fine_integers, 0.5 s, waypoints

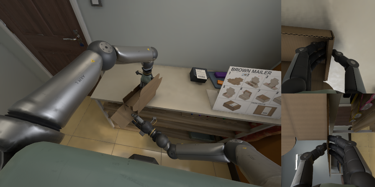R 415 112 804, 52 86 3, 6 0 -100, 0, tips 0 -8 144, 23 7 145, 0 7 145, -23 6 145. L 656 55 837, -3 -4 -100, 88 -47 -1, 14, tips 0 16 145, 23 -17 146, 0 -15 147, -23 -16 147. Base. Head 10 52. Camera 129 12 1444, 60 11 -79, 17 -99 0
41513,11189,80368,-15110,3792,-4722,0,0,-839,14417,2303,714,14532,0,696,14497,-2303,617,14542,65561,5492,83709,26800,16057,-675,1382,0,1634,14523,2303,-1654,14636,0,-1517,14668,-2303,-1554,14679,0,0,0,1732,9092

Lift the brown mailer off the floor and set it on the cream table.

41516,11187,80374,-15119,3786,-4729,0,0,782,13609,2303,-723,13777,0,-265,14035,-2303,-514,13992,65570,5495,83700,26802,16058,-676,0,0,1301,14534,2303,-686,14646,0,-1221,14598,-2303,-1156,14609,1,-2,0,1713,9107
